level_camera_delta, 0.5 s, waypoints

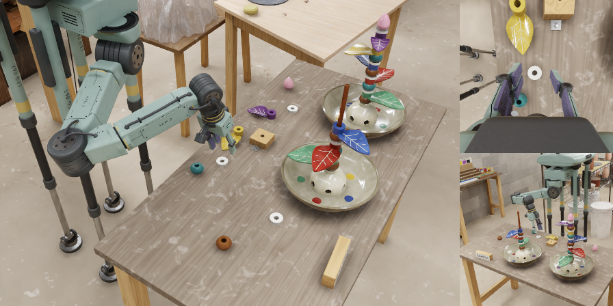R -17 926 1069, 17 95 25, 83 -1 -56, 52. Base. Camera 998, 0 67 74, 100 0 0

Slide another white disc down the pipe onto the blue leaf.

R496549501500498501500 B500500500
